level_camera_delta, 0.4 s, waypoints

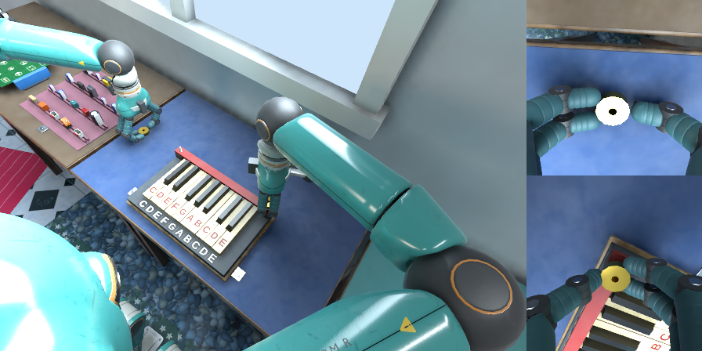R 47 537 311, 1 100 -1, -11 -1 -99, 17, tips 0 -18 145, 12 16 145, -12 15 145. L -296 616 566, -1 100 0, 59 0 81, 25, tips 0 23 129, 12 -19 130, -12 -19 130. Base. Camera 619, 5 82 57, 100 -7 0

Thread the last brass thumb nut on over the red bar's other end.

R500507499500500500485t500521491i500482493m500488496 L500500501500500500479t500485492i500512494m500512494 B500500500
